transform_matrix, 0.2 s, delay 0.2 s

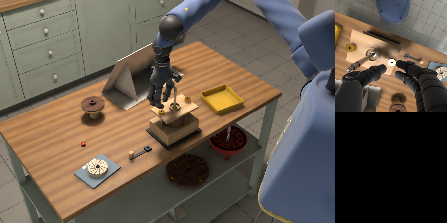R 673 -55 1066, 1 0 -100, 10 100 0, 22, tips 0 -23 175, 15 21 177, -15 21 177. Camera 23 1093 2122, 36 -67 -64, -87 -49 1
matrix: -0.995 0.098 0.007 0.673 0.098 0.995 -0.002 -0.055 -0.007 -0.002 -1.000 1.066; gripper: 0.022; thumb: 0.000 -0.023 0.175; index: 0.015 0.021 0.177; middle: -0.015 0.021 0.177

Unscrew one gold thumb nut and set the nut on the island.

matrix: -0.995 0.097 0.004 0.673 0.097 0.995 -0.004 -0.056 -0.005 -0.003 -1.000 1.033; gripper: 0.030; thumb: 0.000 -0.027 0.177; index: 0.015 0.025 0.178; middle: -0.015 0.026 0.178
